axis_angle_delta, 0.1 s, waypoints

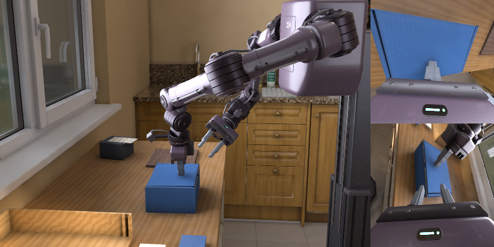R 360 -164 143, 63 54 -56, 72 -12 69, 41. L 454 -54 102, -5 -34 -94, -13 -93 35, 0. Base. Camera 502 1345 588, -4 -97 -23, -100 5 -1

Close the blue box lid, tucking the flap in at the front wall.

right position: 2.5 -4.9 0.0; rotation: -0.47 -0.41 -0.79 7.2; gripper: 4.1
left position: 0.0 0.0 -0.5; rotation: 0.34 -0.40 -0.85 0.7; gripper: 0.0
base: 0.0 0.0 0.0
